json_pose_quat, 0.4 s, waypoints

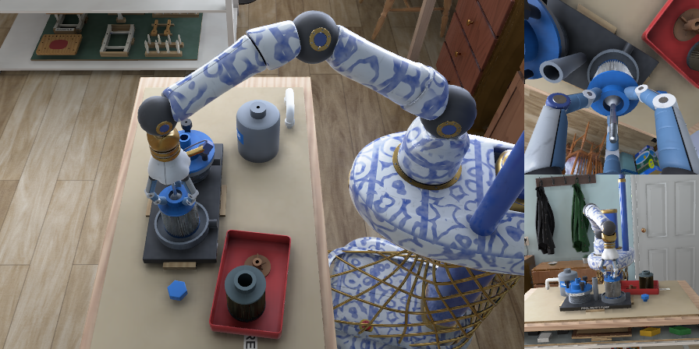R 609 218 968, 1 -1 -100, -20 98 -1, 38, tips 0 -24 145, 24 15 145, -24 16 145. Base. Camera 268 817 1874, 14 -60 -78, -97 -23 0
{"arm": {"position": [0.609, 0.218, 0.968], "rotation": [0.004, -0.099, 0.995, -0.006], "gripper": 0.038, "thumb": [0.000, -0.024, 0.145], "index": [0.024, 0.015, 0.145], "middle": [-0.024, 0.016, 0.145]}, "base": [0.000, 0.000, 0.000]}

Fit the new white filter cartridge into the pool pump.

{"arm": {"position": [0.609, 0.218, 0.961], "rotation": [0.000, -0.099, 0.995, -0.008], "gripper": 0.023, "thumb": [0.000, -0.007, 0.138], "index": [0.003, 0.002, 0.135], "middle": [-0.003, 0.003, 0.135]}}
